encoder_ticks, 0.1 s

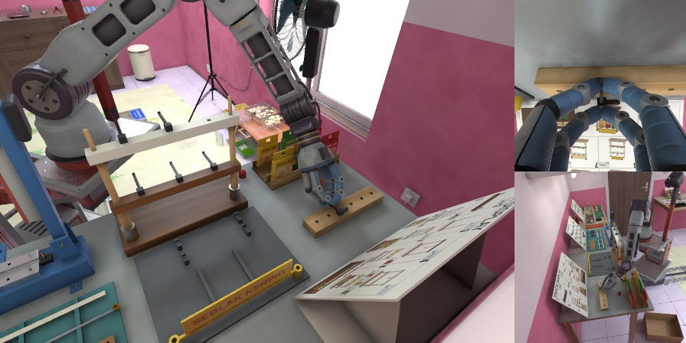R joints -20 51 96 -77 38 37, 962 92 52, 50 -45 -74, 65 76 -2, 0, tips 18 -6 147, 18 9 147, -18 7 146, -18 -5 146. Torso joints 415. Base. Camera 946 -460 572, -24 73 -64, 95 32 1
1817,2627,3143,1167,2477,2470,0,18,-6,147,18,9,147,-18,7,146,-18,-5,146,415,0,0,2048

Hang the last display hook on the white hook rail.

1811,2592,3135,1244,2504,2375,0,18,3,142,18,-5,141,-18,-4,141,-18,7,141,415,0,0,2048
